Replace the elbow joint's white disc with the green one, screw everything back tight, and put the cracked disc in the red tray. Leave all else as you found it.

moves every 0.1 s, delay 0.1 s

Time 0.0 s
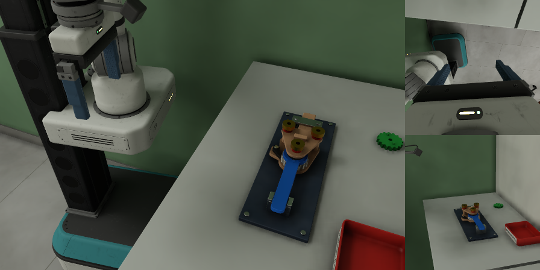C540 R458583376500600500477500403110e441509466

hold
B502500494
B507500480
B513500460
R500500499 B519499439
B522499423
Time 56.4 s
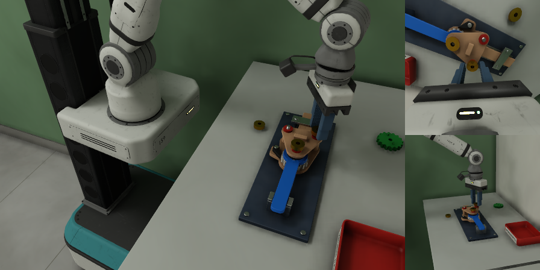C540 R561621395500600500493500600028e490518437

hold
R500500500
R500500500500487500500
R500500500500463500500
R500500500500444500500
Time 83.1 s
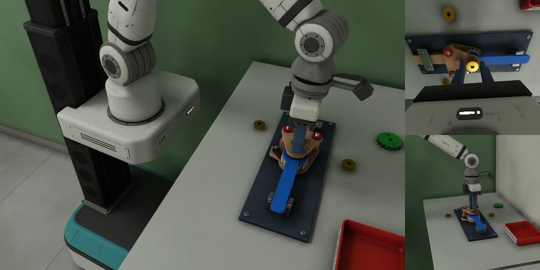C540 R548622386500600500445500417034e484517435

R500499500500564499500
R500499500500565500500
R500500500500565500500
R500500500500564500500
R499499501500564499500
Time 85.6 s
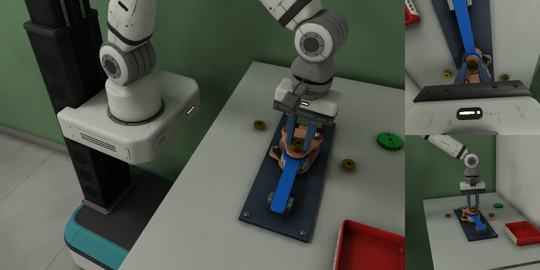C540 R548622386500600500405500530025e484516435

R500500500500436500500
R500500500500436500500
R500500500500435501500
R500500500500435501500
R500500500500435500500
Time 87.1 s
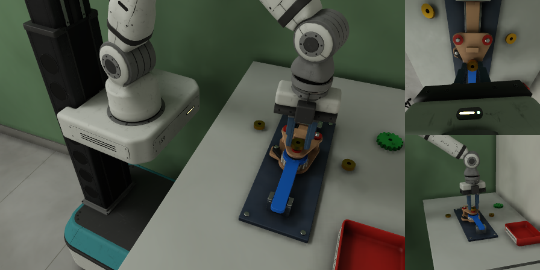C540 R548621386500600500598500479025e484516435

R500500501500435500500
R500500501500444500500
R500500501500461500500
R500500500500479500500
R500500500500491500500
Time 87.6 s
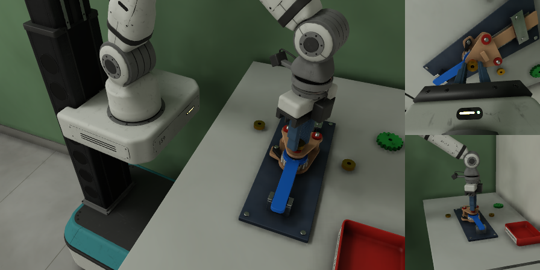C540 R548621386500600500576499565025e484516435

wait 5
R500501500
hold
hold
R500501500500500500510
R500501500500500500509
hold
hold
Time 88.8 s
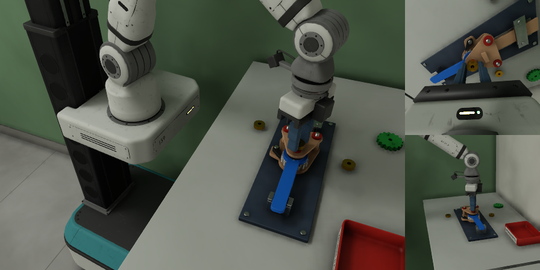C540 R548622386500600500574499567034e484517435

hold
hold
R500500500500514500500
R500500500500537500500
R500500500500556500500
R500499500500563500500
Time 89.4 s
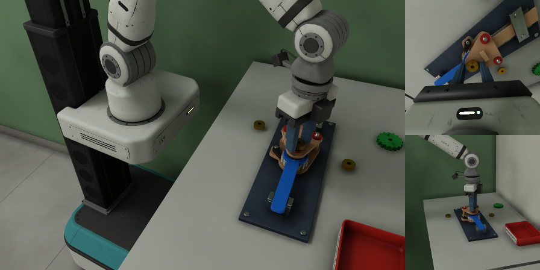C540 R548622386500600500592500540034e484517435

R500499500500565500500
R500500500500565500500
R500500500500564500500
R499500501500564500500
R499500501500564500500
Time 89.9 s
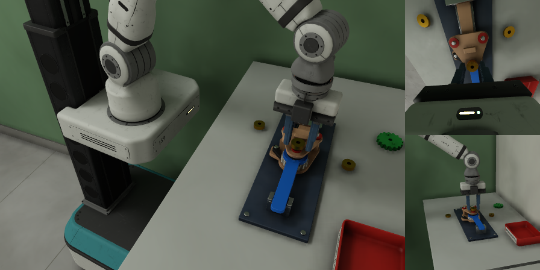C540 R548622386500600500583500444034e484517435

R500500500500565500500
R500500500500565500500
R500500500500565500500
R500499500500564500500
R500500500500564500500
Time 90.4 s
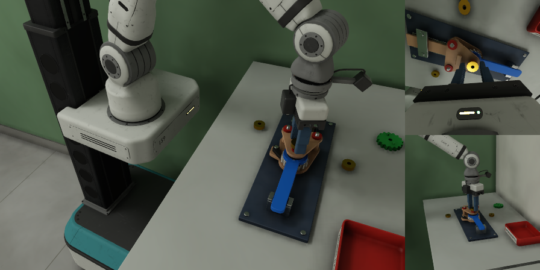C540 R548622386500600500475500403034e484516435

R500500500500564500500
R500500500500565499500
R500499500500565499500
R500500500500564500500
R500500500500564500500
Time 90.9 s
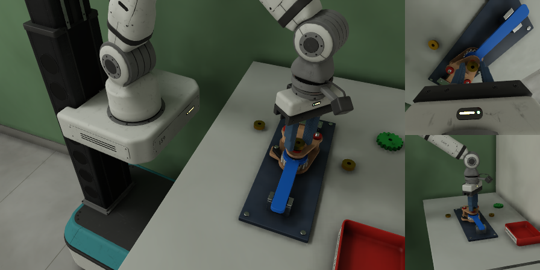C540 R548622386500600500402500480034e484516435

R500500500500564500500
R499499500500565499500
R500499500500565499500
R500500500500565500500
R500500500500564500500
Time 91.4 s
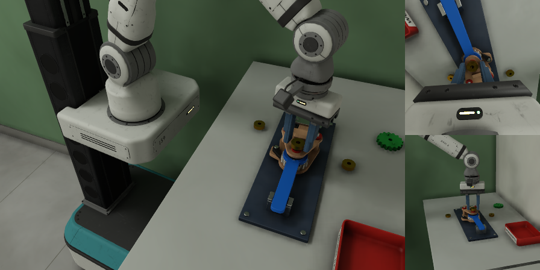C540 R548622386500600500431500572034e484516435

R500500500500555500500
R500500500500539500500
R500500500500521500466
R500500500500508500500
hold
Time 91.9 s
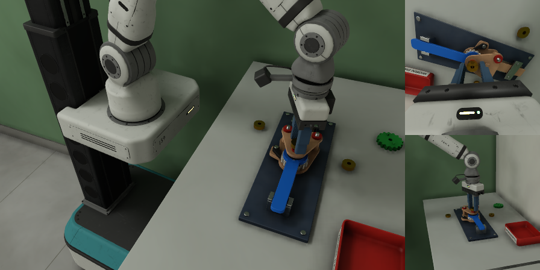C540 R548622386500600500504500600034e484517435

hold
R500500500500500500500
hold
R500500500500487500500
R500500500500463500500
R500500500500444500500
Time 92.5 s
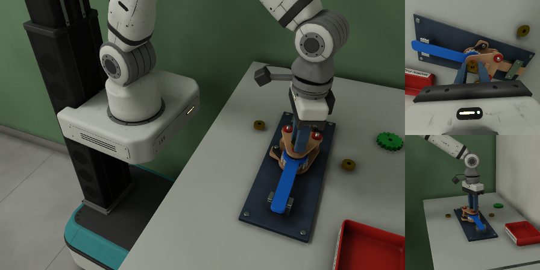C540 R548622386500600500500500600025e484517435

R500500500500437500500
R500500500500436500500
R500500500500435500500
R500500500500435500500
R500500500500435500500
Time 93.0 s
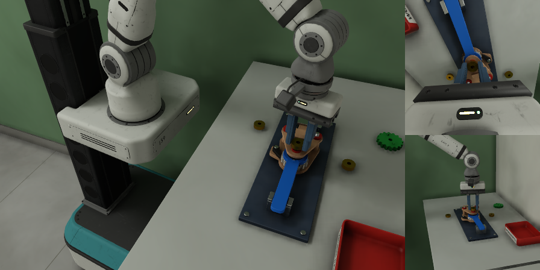C540 R548622386500600500414500550025e484516435

R500500500500436500500
R500500500500436500500
R500500500500435500500
R500500500500435500500
R500500500499436500500
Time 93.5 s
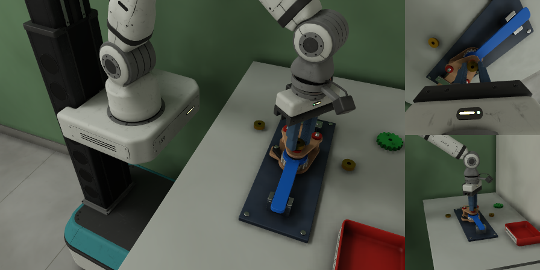C540 R548622386500600500417501444025e484516435

R500500500499436500500
R500500500500435501500
R500500500499435501500
R500500500499435500500
R500500500500436500500
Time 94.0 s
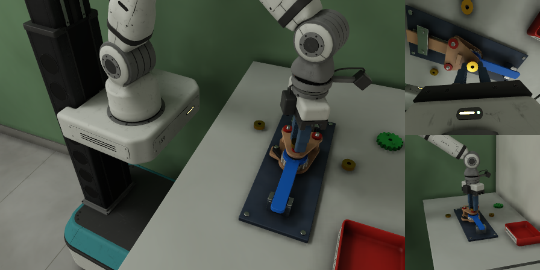C540 R548622386500600500514500401025e484516435

R500500500500436500500
R500500500499435500500
R500500500499435500500
R500500500500436500500
R500500500500436500500
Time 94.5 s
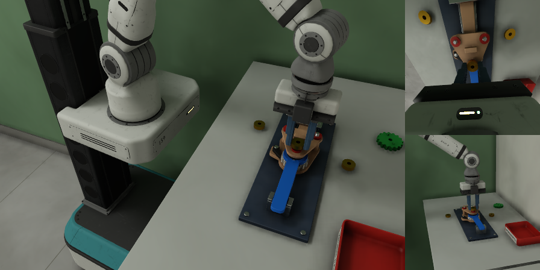C540 R548622386500600500595500469025e484516435

R500500500500435500500
R500500500500444500500
R500500500500461500500
R500500500500479500500
hold
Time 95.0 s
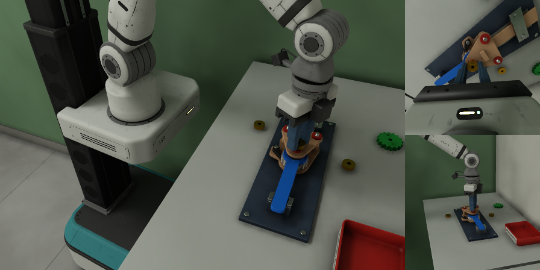C540 R548622386500600500579500561025e484516435

R500500500500498500500
hold
hold
R500500500500500500510
R500500500500500500509
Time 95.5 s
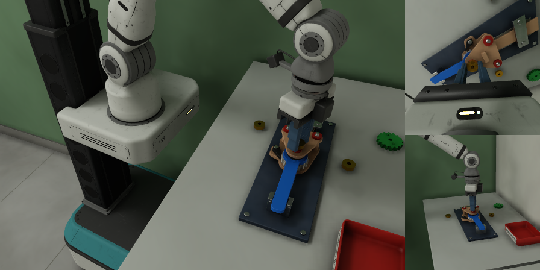C540 R548622386500600500574500567025e484516435

hold
hold
R500499500500504500500
R500499500500525500500
R500500500500548500500
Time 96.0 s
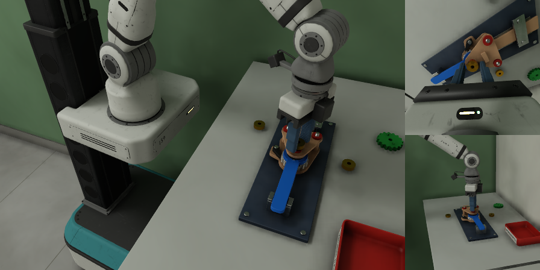C540 R548621386500600500577500563034e484516435

R500500500500561500500
R500500500500564500500
R500499500500564500500
R500500500500564500500
R500500500500565500500
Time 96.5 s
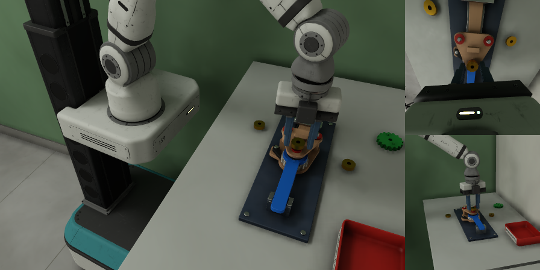C540 R548621386500600500593500464034e484516435

R499500500500565500500
R499500500500565500500
R500500500500564500500
R500500500500564500500
R500500501500564500500
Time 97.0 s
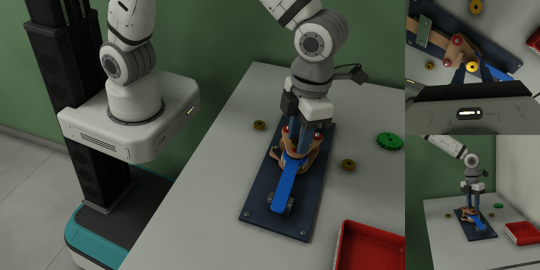C540 R548622386500600500498500400034e484516435

R500499501500565500500
R500500500500565500500
R500500499500564500500
R500500500500564499500
R500499500500564499500
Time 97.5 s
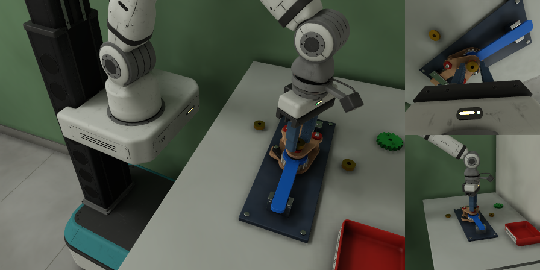C540 R548622386500600500414500448034e484517435

R500499500500565500500
R500500500500565500500
R500500500500563500500
R499500500500553499500
R500500500500540500466
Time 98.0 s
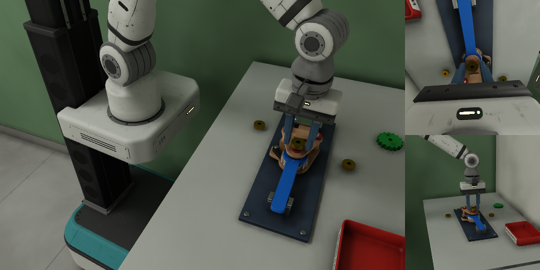C540 R548621386500600500415500553034e484516435

R500500500500523500500
hold
hold
R500499500500496500500
R500499500500475500500
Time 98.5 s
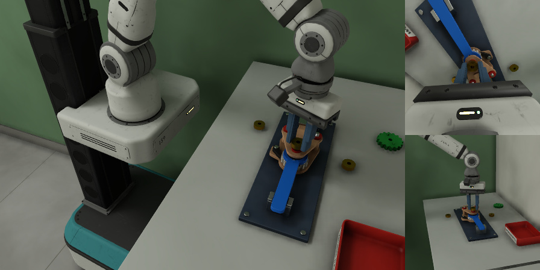C540 R548622386500600500433500574025e484516435

R500499500500452500500
R500499500500438500500
R500499500500436500500
R500499500500436500500
R500499500500436500500
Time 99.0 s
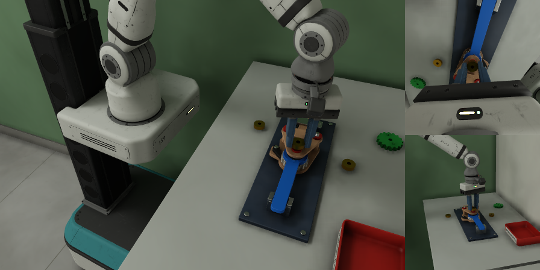C540 R548621386500600500401500486025e484516435

R500499500500435500500
R500499500500435500500
R500499500500435500500
R500499500500436500500
R500499500500436501500
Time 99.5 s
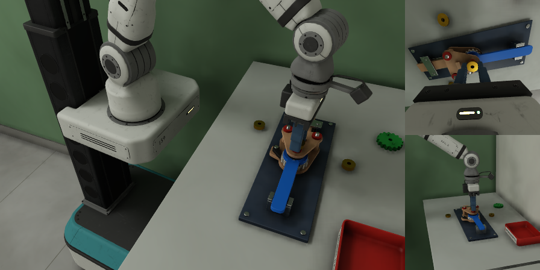C540 R548621386500600500460500409025e484516435

R500499500499436501500
R500499500500435500500
R500499500500435500500
R500499500500435500500
R500499500500436500500
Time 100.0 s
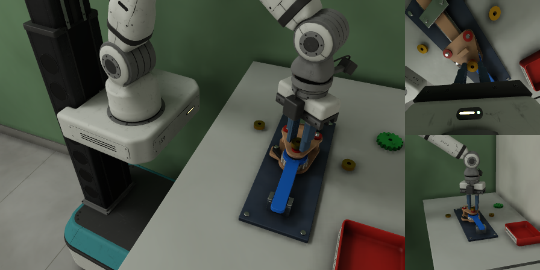C540 R548621386500600500564500423025e484516435

R500499500500436500500
R500499500500435500500
R500499501500435500500
R500499501499437500500
R500499501500447500500
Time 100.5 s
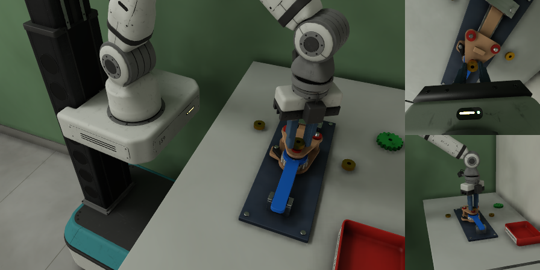C540 R548621386500600500597500524025e484516435

R500499500500460500500
R500500500500477500500
hold
hold
hold
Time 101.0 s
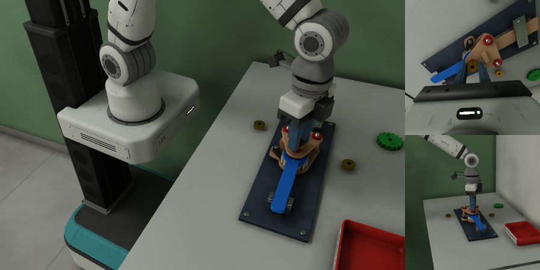C540 R548621386500600500575500567025e484516435

R500500500500500500510
R500500500500500500509
hold
hold
R500499500500513500500
R500499500500537500500
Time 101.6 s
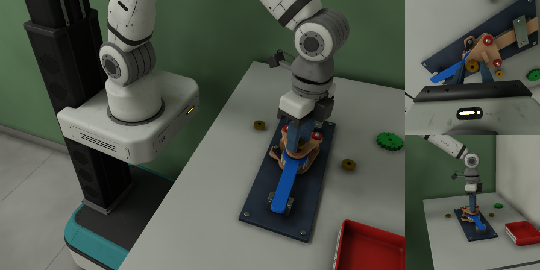C540 R548621386500600500578500563034e484516435

R500499500500556500500
R499500501500563500500
R499500501500564500500
R500500500500565500500
R500500500500565500500
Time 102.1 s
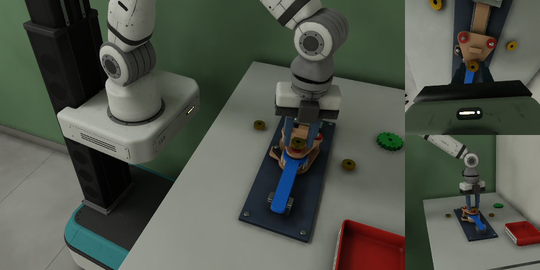C540 R548621386500600500597500475034e484516436

R500500500500565500500
R500500500500564500500
R500500500500564500500
R500500500500564500500
R500499500500565500500
